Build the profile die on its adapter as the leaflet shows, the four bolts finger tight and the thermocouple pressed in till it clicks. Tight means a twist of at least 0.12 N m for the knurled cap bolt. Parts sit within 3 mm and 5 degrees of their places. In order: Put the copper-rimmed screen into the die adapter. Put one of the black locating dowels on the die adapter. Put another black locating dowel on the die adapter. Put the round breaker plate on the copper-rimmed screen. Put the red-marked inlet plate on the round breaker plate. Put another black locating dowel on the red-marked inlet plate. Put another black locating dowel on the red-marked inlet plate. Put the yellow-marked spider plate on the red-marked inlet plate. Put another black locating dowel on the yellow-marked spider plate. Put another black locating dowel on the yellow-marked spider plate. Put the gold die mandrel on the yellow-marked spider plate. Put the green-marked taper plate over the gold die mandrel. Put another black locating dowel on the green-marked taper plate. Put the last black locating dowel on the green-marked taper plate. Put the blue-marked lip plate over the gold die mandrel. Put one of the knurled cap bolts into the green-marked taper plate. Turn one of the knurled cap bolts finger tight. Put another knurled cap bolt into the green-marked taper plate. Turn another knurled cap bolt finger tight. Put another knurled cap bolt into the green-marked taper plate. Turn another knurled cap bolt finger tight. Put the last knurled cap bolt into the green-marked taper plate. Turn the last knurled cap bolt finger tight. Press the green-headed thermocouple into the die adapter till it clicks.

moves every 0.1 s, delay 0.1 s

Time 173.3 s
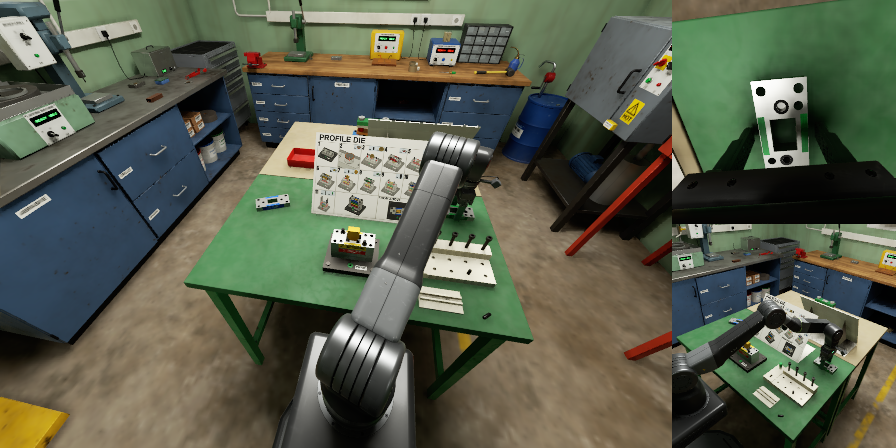C544 R614665436499600500480500402076e558569372

R499499500500500500500
hold
R499499499
R498498499500500500460
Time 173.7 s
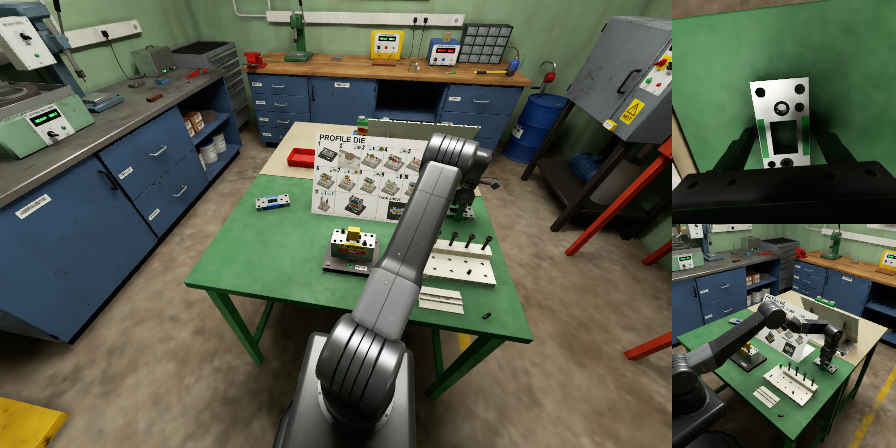C544 R615666436500600500481500402076e558569372

R499498499500500500460
R499499499500500500460
R499499499500500500460
R499499499500500500460
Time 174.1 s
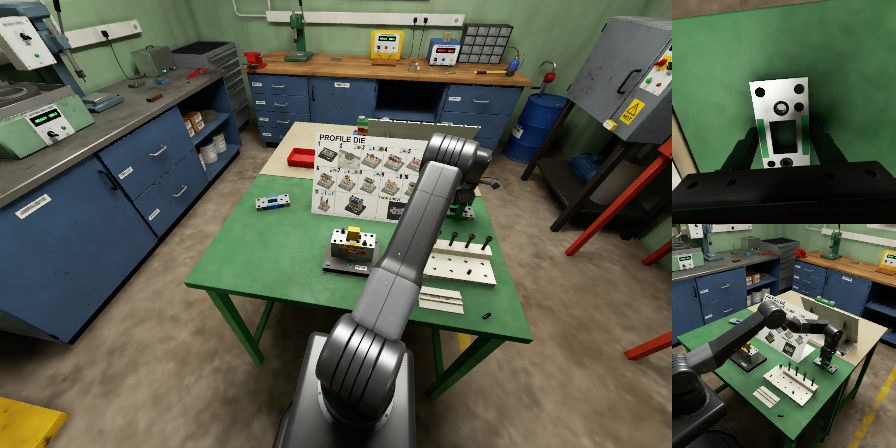C544 R614666436500600500481500402058e558569372

R499499499500500500490
R499497499500500500490
R499489499500500500490
R498476497
R496456490
R493442480
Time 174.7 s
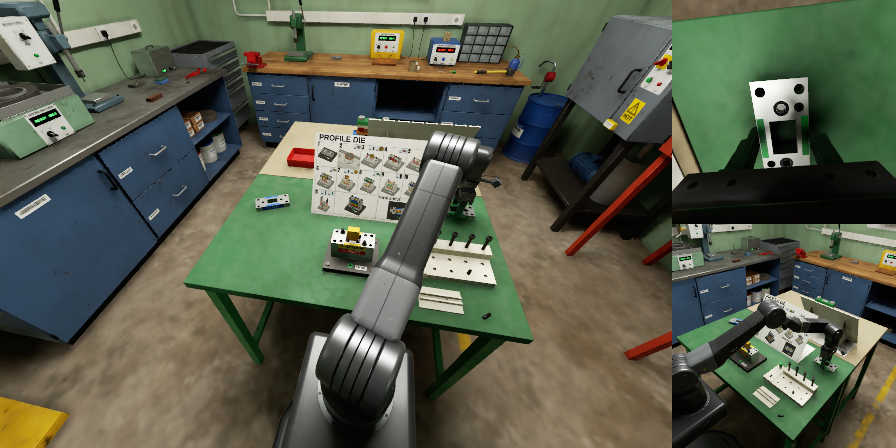C545 R614662435499600500481500402058e558567370

R489446465
R486458453
R483471445
R480479442
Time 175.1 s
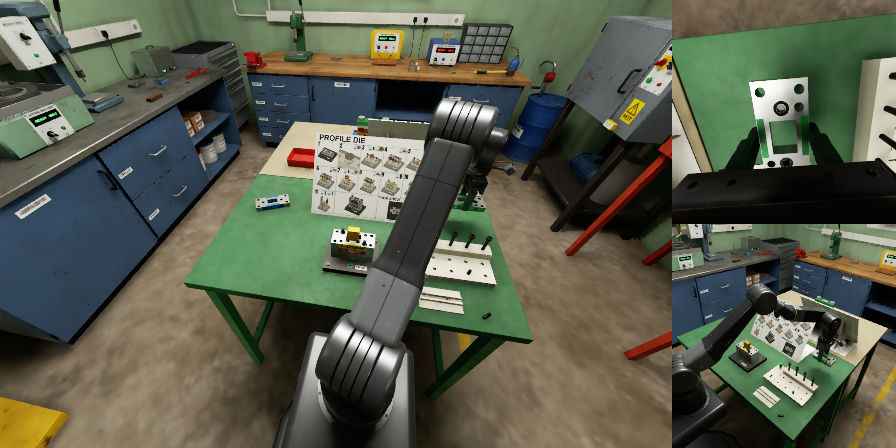C544 R610642421500600500481500402058e553546358

R470485447
R458487455
R447489466500499500500
R441489475
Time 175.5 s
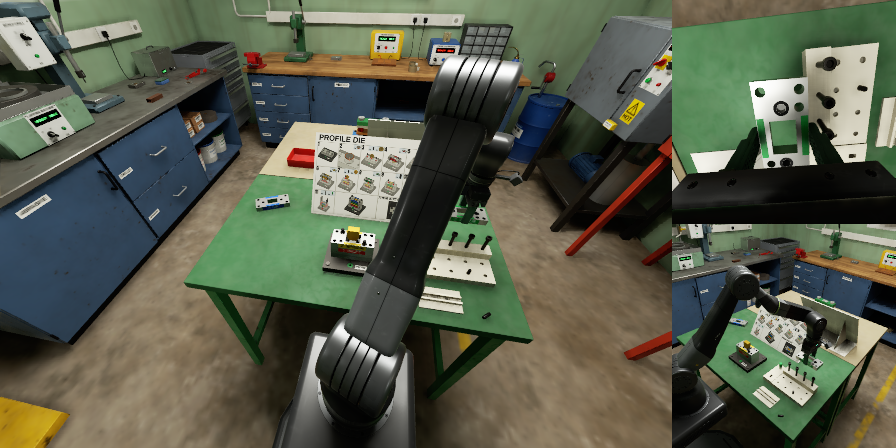C544 R597636399500600500481500402058e543527342

R438489482
R437489485
R436489488
R436489491
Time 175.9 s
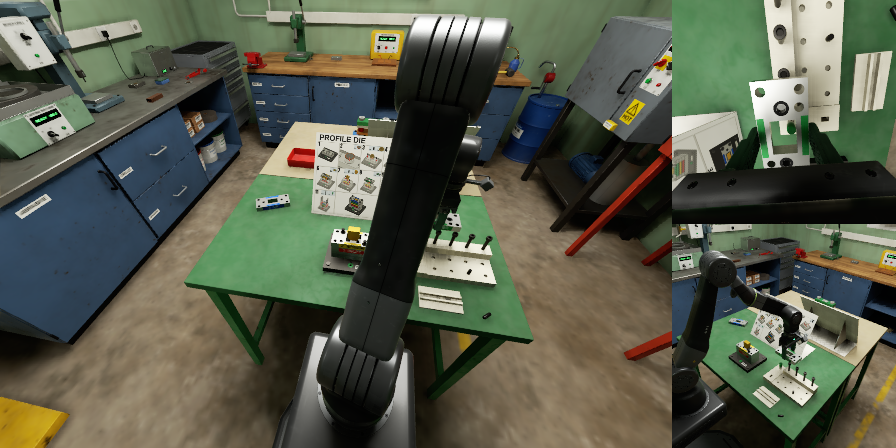C544 R572632390500600501482501402058e528517331

R436490493
R436491494
R436490495
R436493495
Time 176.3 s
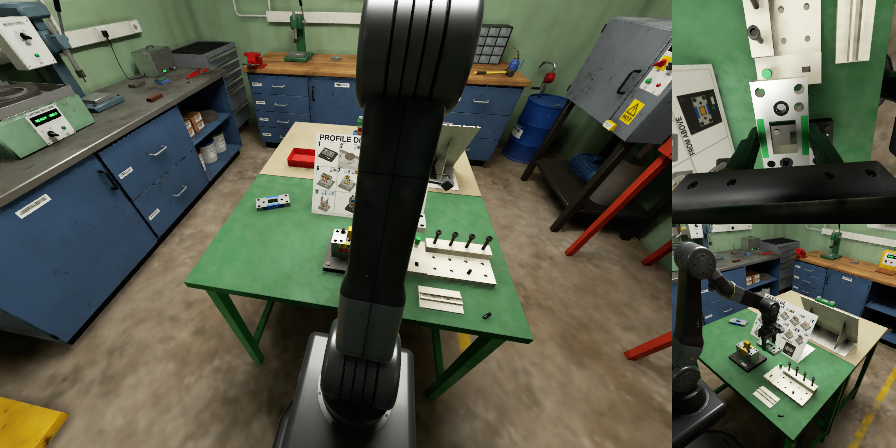C544 R544629387500600500482500402058e515511321

R438492495
R444495496
R461503497
R479511498
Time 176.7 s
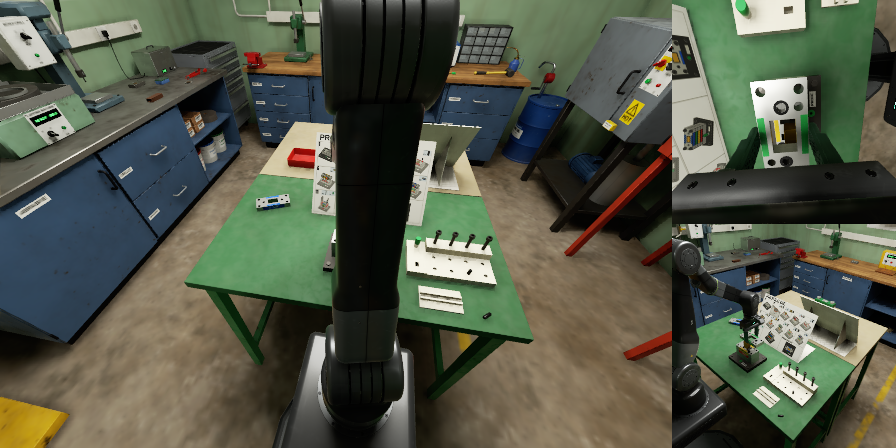C544 R518627385500600500482500402058e507509315

R493508500
R498501500500499500500
hold
hold
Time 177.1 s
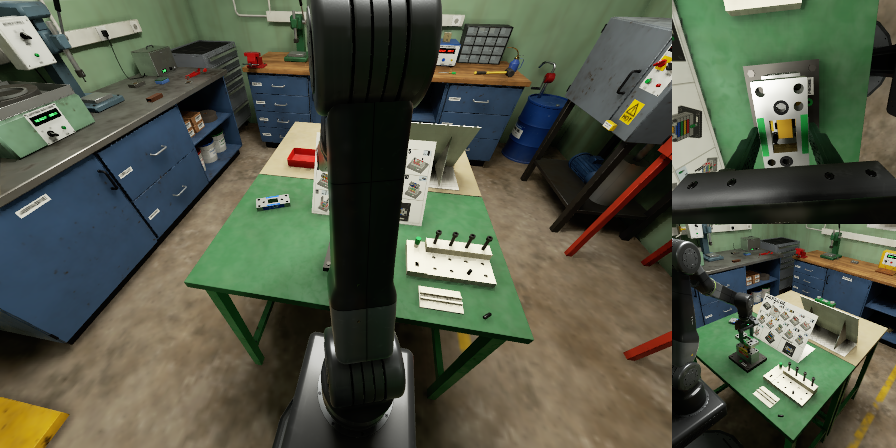C544 R512631384500600500482500402058e505510317

hold
hold
R501497499
hold
R501497499
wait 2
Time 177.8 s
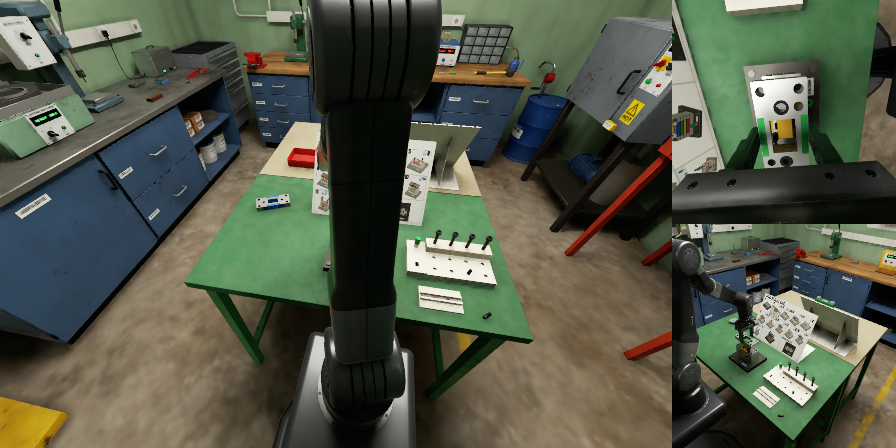C544 R513631385500600500483500402058e505510317

R500500499
R500504498
R500508498
R500511499
R500510499
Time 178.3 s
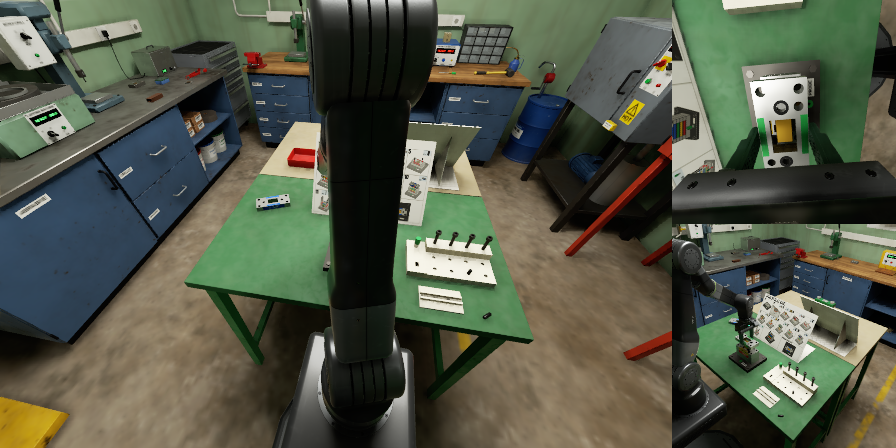C544 R513634384500600500483500402058e505510319

R500507499
R500506498
R500506499
R500506499
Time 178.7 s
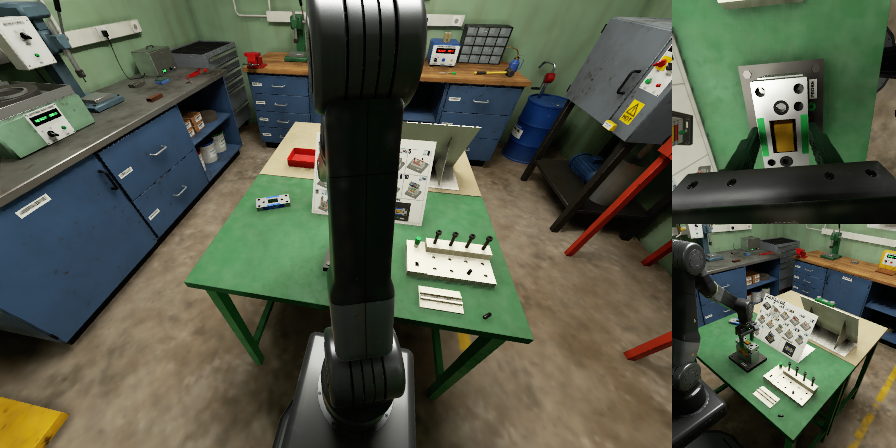C544 R513639384500600500482500402058e504512323

R500505499
hold
R500498499
hold
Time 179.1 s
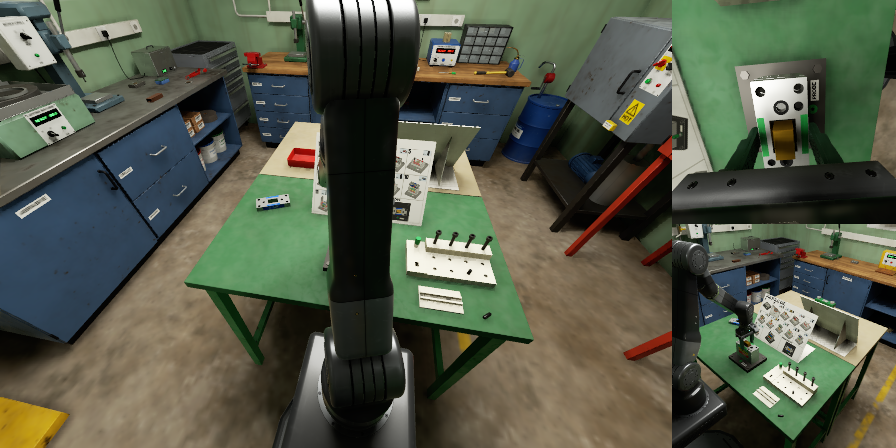C544 R513642384500600500482500402058e504513326

hold
R500500499500500500514
R500500499500500500510
hold
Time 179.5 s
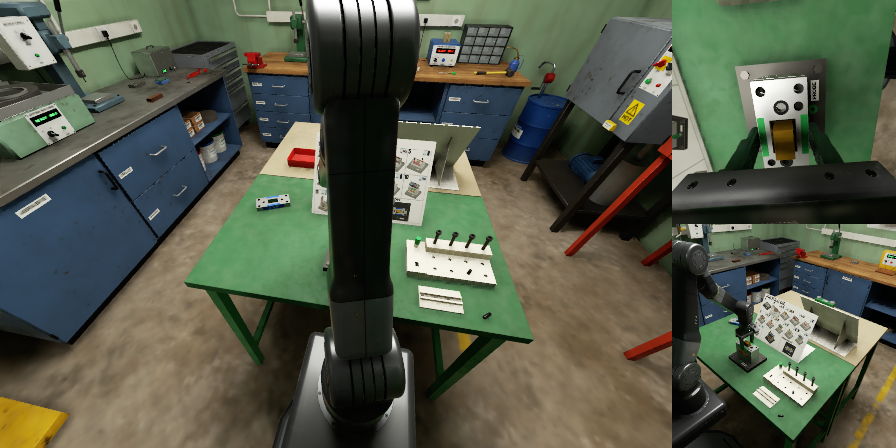C544 R513642384500600500482500402058e504513326

hold
hold
hold
hold
